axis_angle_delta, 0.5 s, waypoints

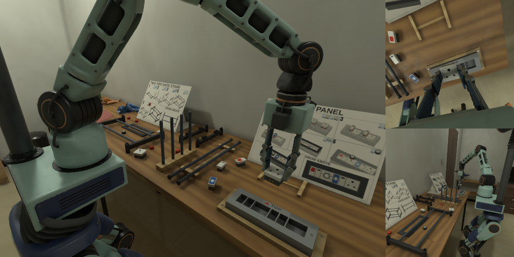R 358 -434 161, 0 0 -100, -10 -100 0, 45. Base. Camera -124 -544 445, 71 61 -36, 65 -76 1

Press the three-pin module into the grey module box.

position: -3.8 -8.0 -3.7; rotation: -0.01 0.12 0.99 5.0; gripper: 3.4
base: 0.0 0.0 0.0
